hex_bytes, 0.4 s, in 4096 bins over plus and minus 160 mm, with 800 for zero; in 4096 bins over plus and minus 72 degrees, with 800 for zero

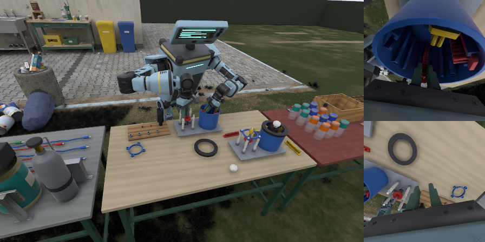R 42 563 822, 0 100 0, -59 0 -80, 23. L 202 687 1056, -54 83 -13, 24 0 -97, 13. Base. Camera 833, 3 59 80, 100 -4 0

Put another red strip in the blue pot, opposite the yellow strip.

800800800800800800CB282F7FC84B800800800EDC800800800
